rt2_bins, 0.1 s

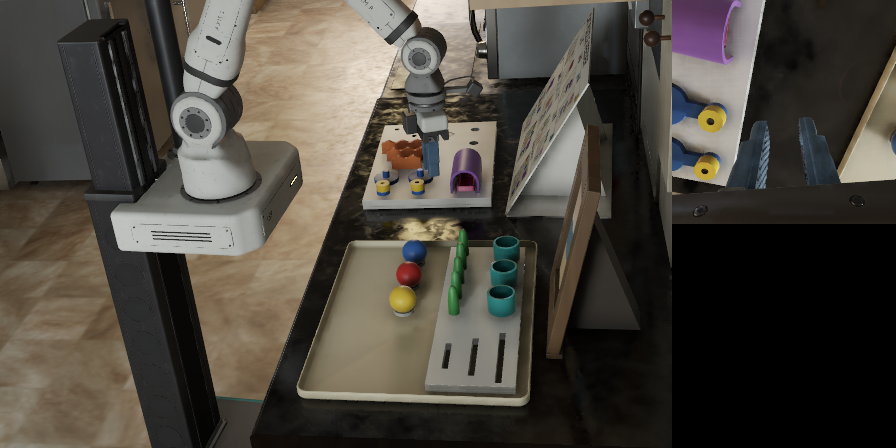R 494 -9 113, -1 0 -100, 42 -91 0, 23. Base. Camera 871 -1664 939, -29 83 -48, 96 27 -11

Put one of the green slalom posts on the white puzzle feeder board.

0 137 111 129 129 127 137 202 128 128 128
